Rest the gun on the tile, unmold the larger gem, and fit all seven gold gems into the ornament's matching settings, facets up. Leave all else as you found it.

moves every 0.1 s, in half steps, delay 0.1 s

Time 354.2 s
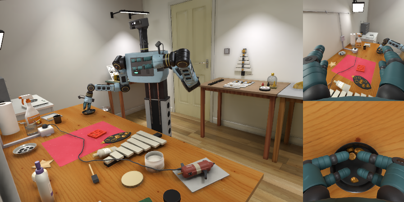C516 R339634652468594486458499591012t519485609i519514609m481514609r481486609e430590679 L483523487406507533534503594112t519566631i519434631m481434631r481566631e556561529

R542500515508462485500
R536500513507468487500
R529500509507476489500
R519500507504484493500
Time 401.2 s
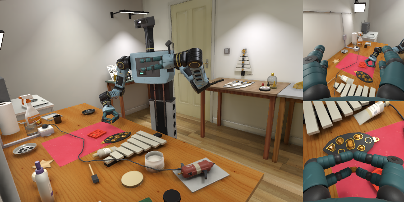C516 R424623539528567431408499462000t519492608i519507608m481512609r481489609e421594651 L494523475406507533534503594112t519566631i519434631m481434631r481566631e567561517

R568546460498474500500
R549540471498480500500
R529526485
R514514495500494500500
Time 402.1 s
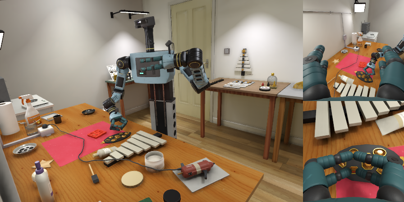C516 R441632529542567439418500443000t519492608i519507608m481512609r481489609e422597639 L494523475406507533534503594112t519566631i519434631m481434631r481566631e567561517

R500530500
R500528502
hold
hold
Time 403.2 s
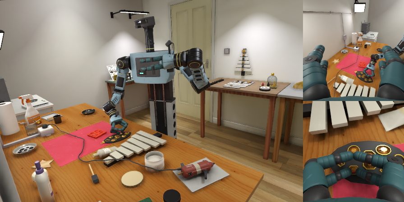C516 R441637529543567439418500443000t519492608i519507608m481512609r481489609e422597639 L494523475406507533534503594112t519566631i519434631m481434631r481566631e567561517

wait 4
Rt500498500i500502500m500499499r500501499
Rt500495501i500506501m500502500r500498500
Rt500493501i500508501m500504500r500496500
Rt500494500
hold
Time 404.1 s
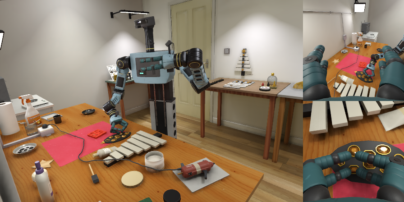C516 R441637529543567439418500443008t519488609i519512609m481513609r481487609e422597639 L494523475406507533534503594112t519566631i519434631m481434631r481566631e567561517

Ri500502500
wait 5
R500496502
R500482502
R500468502
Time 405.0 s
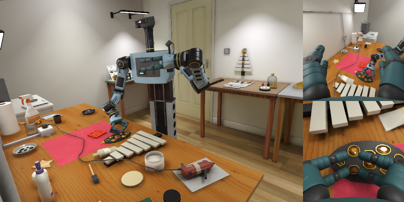C516 R441637529543567439418500443015t519484609i519516609m481515609r481485609e422597639 L494523475406507533534503594112t519566631i519434631m481434631r481566631e567561517

R500460502
R500460502
R500472502
R500484502
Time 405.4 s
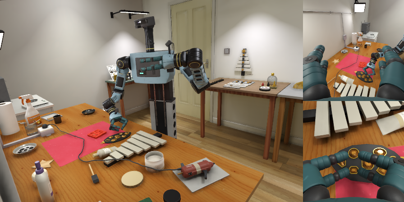C516 R440632529542567439418500443015t519484609i519516609m481515609r481485609e421597639 L494523475406507533534503594112t519566631i519434631m481434631r481566631e567561517

hold
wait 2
Rt500500501
Rt500494508i500506508m500506508r500494508
Rt500480519i500521519m500521519r500479519
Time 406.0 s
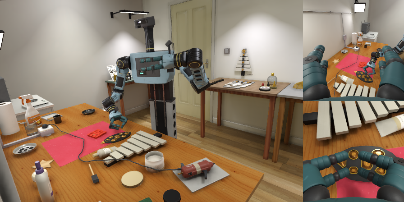C516 R440630529543567439418500443015t519484609i519516609m481515609r481485609e421597639 L494523475406507533534503594112t519566631i519434631m481434631r481566631e567561517

Rt500463521i500539522m500539522r500461522
Rt500459513i500539515m500540515r500460515
Rt500473504i500532504m500532504r500468504
Rt500486499
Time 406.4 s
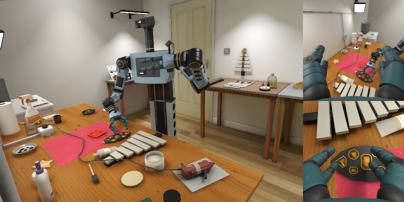C516 R440630529543567439418500443084t519448632i519549632m481549632r481451632e421597639 L494523475406507533534503594112t519566631i519434631m481434631r481566631e567561517

hold
hold
R482480514500508500500t500505500i500494500m500494500r500506500
R462460527500514498500t500512500i500488500m500488500r500512500
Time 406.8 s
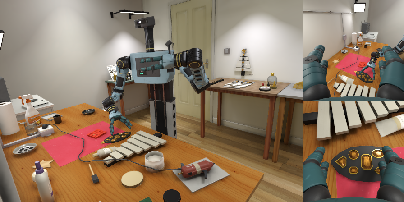C516 R440630529543567439418500443112t519435631i519566631m481565631r481435631e421597639 L494523475406507533534503594112t519566631i519434631m481434631r481566631e567561517

R435446545499522498500t500511500i500488500m500488500r500512500
R417444557499526498500t500511500i500489500m500489500r500511500
R403460566498530500500t500511500i500489500m500489500r500511500
R395476572498532500500t500511500i500489500m500489500r500511500
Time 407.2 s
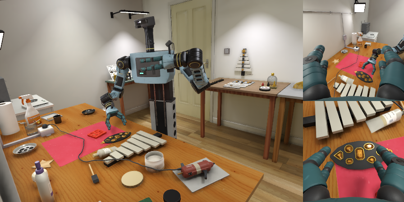C516 R432623535537566435413501451089t519448631i519553631m481553631r481447631e419595646 L494523475406507533534503594112t519566631i519434631m481434631r481566631e567561517

R391490580498532500500t500510500i500489500m500489500r500511500
R392496584496532499500t500511500i500489500m500489500r500511500
R395498589496532499500t500511500i500489500m500489500r500511500
R396500591498532501500t500511500i500489500m500489500r500511500
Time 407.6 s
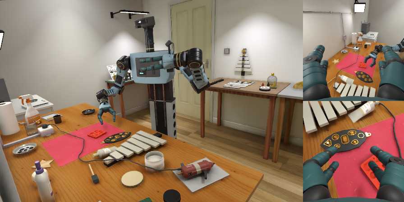C516 R414619547525565428405501468063t519461632i519540632m481540631r481460632e419589660 L494523475406507533534503594112t519566631i519434631m481434631r481566631e567561517

R398500594498532501500t500512500i500488500m500488500r500512500e536468563
R400500594498532501500t500511500i500488500m500488500r500512500
R403500599498532500500t500506499i500494499m500494499r500506499
R406500602498532501500t500504499i500494499m500494499r500506499
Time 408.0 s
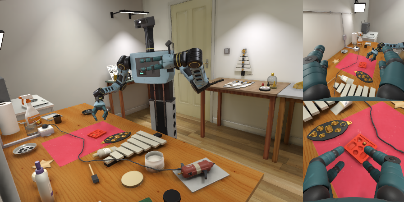C516 R396619561512564424401501485035t519476632i519527632m481527632r481473632e424583672 L494523475406507533534503594112t519566631i519434631m481434631r481566631e567561517

R409500605498532501500t500504499i500494499m500495499r500506499
R411500607498532501500t500501500i500497500m500497500r500503500
R414500610498532501500t500503499i500496499m500496499r500504499
R417500613498532501500t500499500i500500501m500500501r500500501
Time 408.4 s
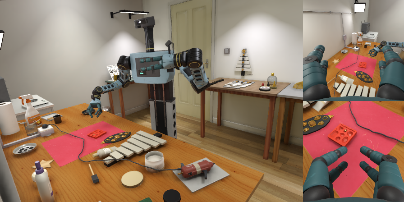C516 R381619578498563422400501503024t519481631i519521631m481521631r481480631e431579679 L494523475406507533534503594112t519566631i519434631m481434631r481566631e567561517

R421502614500534500500r500499500
R423502617500534500500t500498501
R427500618498532501500
R428500620498532501500i500500499e541510492
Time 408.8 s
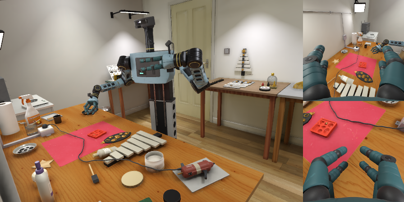C516 R367619596484562423402501521025t519480631i519521632m481521631r481480631e438576683 L494523475406507533534503594112t519566631i519434631m481434631r481566631e567561517

R433500623498532501500e536516487
R437502624498532501500
R443502626498532501500
R445502626498534501500
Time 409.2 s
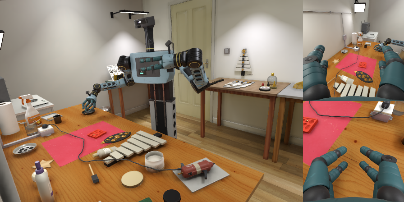C516 R355619616471561426407501537025t519479631i519520631m481521632r481479631e443577682 L494523475406507533534503594112t519566631i519434631m481434631r481566631e567561517

R448506629500534502500
R451512628500534502500
R458526617500532502500
R464540602500528502500
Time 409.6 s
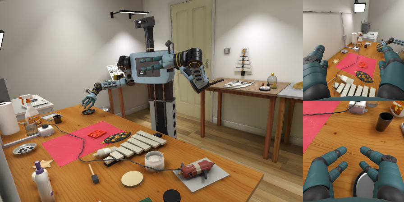C516 R346619636457560432415501553025t519479631i519520631m481521632r481479631e445577682 L494523475406507533534503594112t519566631i519434631m481434631r481566631e567561517

R473544580500522502500
R481538559500518500500
R491524537500512500500
hold
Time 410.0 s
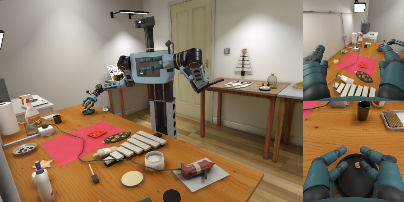C516 R340626651448559438423500564025t519479631i519520631m481521632r481479631e444579680 L494523475406507533534503594112t519566631i519434631m481434631r481566631e567561517

R500504508
hold
hold
hold
R499508498494504507500t500502500i500498500m500496499r500502500
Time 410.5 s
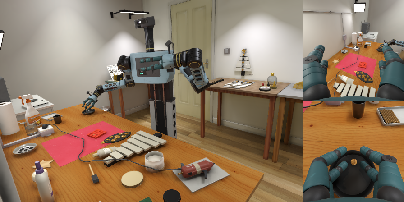C516 R340627653447559439425500566025t519479631i519520631m481521632r481479631e444580679 L494523475406507533534503594112t519566631i519434631m481434631r481566631e567561517

R495516495486508513500t500504499i500496499m500493498r500505499
R492524490481510518500t500502500i500498500m500496499r500502500
R490526489480512522500i500500501m500501500
R492528492483510518500i500501501
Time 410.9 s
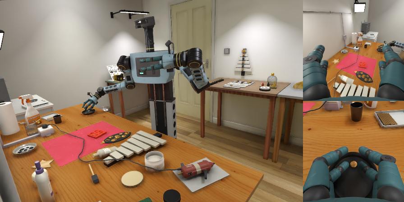C516 R338630652440550438428500569020t519482631i519518630m481516630r481482630e445583676 L494523475406507533534503594112t519566631i519434631m481434631r481566631e567561517

R493526494486508515500t500499500
R497526497
R498524500
R500518500
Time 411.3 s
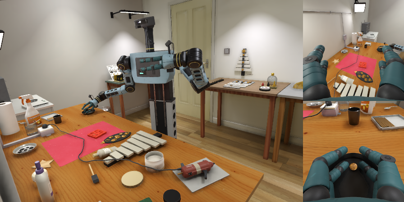C516 R337634650434541437431500572022t519481631i519519631m481519631r481481631e445589669 L494523475406507533534503594112t519566631i519434631m481434631r481566631e567561517

hold
hold
R501502502
R501502502r500499501
hold
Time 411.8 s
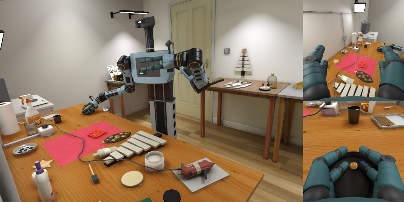C516 R337635650434540437431500572022t519481631i519519631m481519631r481482631e444590668 L494523475406507533534503594112t519566631i519434631m481434631r481566631e567561517

Rt500505500i500495500m500496500r500504500
hold
Rt500505500i500495500m500496500r500505500
Rt500505500i500495500m500496500r500505500
Rt500505500i500495500m500495500r500505500
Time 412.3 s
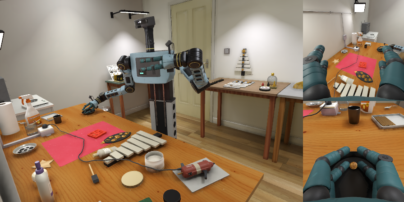C516 R337635650434540437431500572012t519486631i519514631m481516631r481484631e444589668 L494523475406507533534503594112t519566631i519434631m481434631r481566631e567561517

Rt500505500i500495500m500501500r500500499
Rt500505500i500495500m500501500r500500499
Rt500505500i500495500
Rt500501500i500499500m500498500r500502500
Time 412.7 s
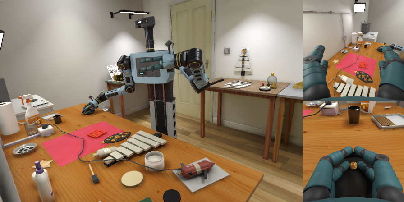C516 R337635650434540437431500572000t519492631i519508631m481516631r481484631e444589668 L494523475406507533534503594112t519566631i519434631m481434631r481566631e567561517

Rt500502498i500496497m500494498r500506498
Ri500496497
Rt500503499i500495498m500493498r500507498
Rr500507498
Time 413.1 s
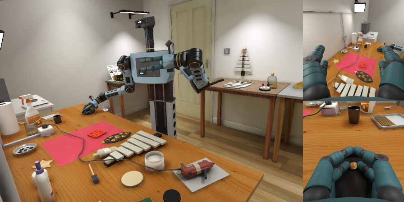C516 R337635650434540437431500572000t519494630i519507630m481515631r481484631e444589668 L494523475406507533534503594112t519566631i519434631m481434631r481566631e567561517

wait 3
R500498502
R500490502
R501484502
R501482502
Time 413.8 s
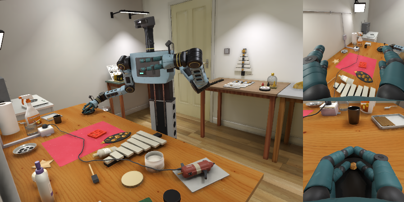C516 R337634650434541437431500572000t519494631i519507631m481512631r481487630e444589668 L494523475406507533534503594112t519566631i519434631m481434631r481566631e567561517

R501484502
hold
Rt500503499i500495498r500501500
Rt500502501i500497501m500499502r500501502
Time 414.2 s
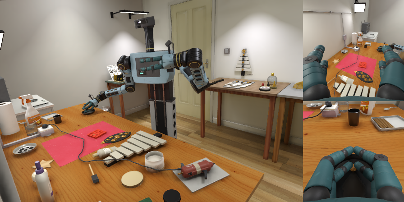C516 R337632650434541437431500572000t519494631i519507631m481509629r481491629e445589669 L494523475406507533534503594112t519566631i519434631m481434631r481566631e567561517

hold
Rt500502500i500497500m500498501r500502501
Rt500494499i500505499m500504500r500496500
Rt500487499i500512499m500512500r500489500
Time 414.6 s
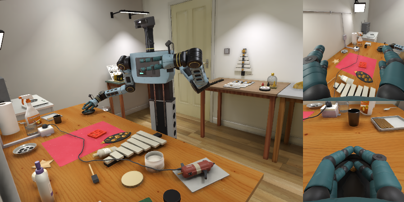C516 R337632650434541437431500572000t519494632i519507632m481508631r481492631e445589669 L494523475406507533534503594112t519566631i519434631m481434631r481566631e567561517

Ri500512499
Rm500508500
hold
hold
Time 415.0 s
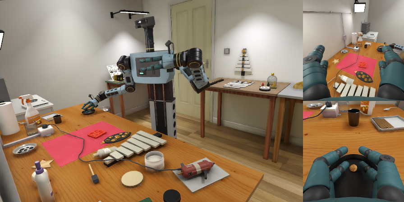C516 R337632650434541437431500572021t519481631i519519631m481519631r481482631e445589669 L494523475406507533534503594112t519566631i519434631m481434631r481566631e567561517

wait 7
R501504502
R502510500
R502516500
R502516500
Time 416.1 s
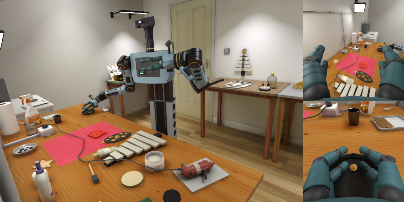C516 R337633650434541437431500572023t519481631i519520631m481520631r481481631e445589669 L494523475406507533534503594112t519566631i519434631m481434631r481566631e567561517

R501512502
hold
hold
hold
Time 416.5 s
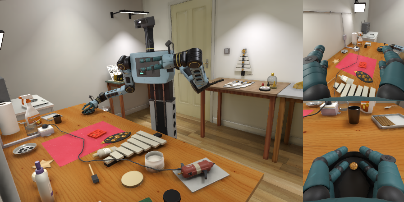C516 R337635650434541437431500572023t519481631i519520631m481520631r481481631e444589668 L494523475406507533534503594112t519566631i519434631m481434631r481566631e567561517

Rt500506500i500495500m500495500r500505500
R501500504
Rt500506500i500495500m500495500
Rt500506500i500495500m500495500r500505500
Rt500506500i500495500m500499500r500500499
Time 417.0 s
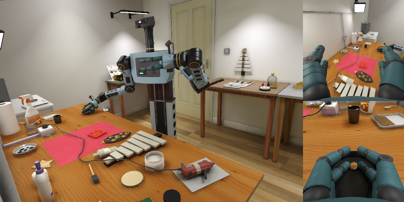C516 R337635651434541437431500572012t519487631i519515631m481516631r481484631e444589668 L494523475406507533534503594112t519566631i519434631m481434631r481566631e567561517

Rt500506500i500495500m500501500r500499500
Rt500506500i500495500
Ri500495500
Ri500495500
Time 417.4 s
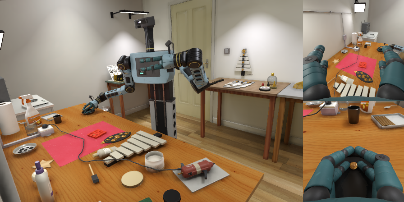C516 R337635651434541437431500572000t519495632i519509631m481516631r481484631e444589668 L494523475406507533534503594112t519566631i519434631m481434631r481566631e567561517

Rt500503498i500496498m500495498r500505498
Rt500504498i500495497m500493498r500506498
Rt500505498i500495497m500493498r500506498
hold
hold
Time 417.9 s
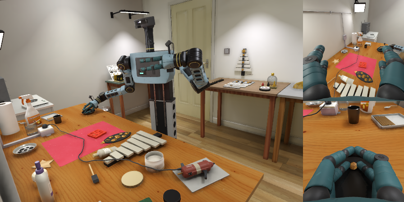C516 R337635651434541437431500572000t519496631i519508631m481514631r481485631e444589668 L494523475406507533534503594112t519566631i519434631m481434631r481566631e567561517

Ri500494498
hold
R502500500
Rt500503499i500495498
hold
Rt500503498
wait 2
Rt500502499
hold
R501494502i500496498
R501488502
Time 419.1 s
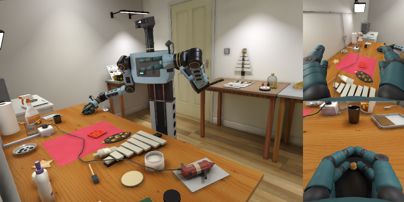C516 R337635651434541437431500572000t519496631i519508631m481514631r481485631e444589668 L494523475406507533534503594112t519566631i519434631m481434631r481566631e567561517

R501484502
R500484502
R500488502
Rr500501500
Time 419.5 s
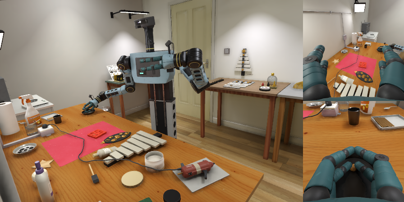C516 R337633651434541437431500572000t519496631i519508631m481510629r481489629e445589669 L494523475406507533534503594112t519566631i519434631m481434631r481566631e567561517

R502496500
hold
Rt500502499
hold
Rt500501499i500497498
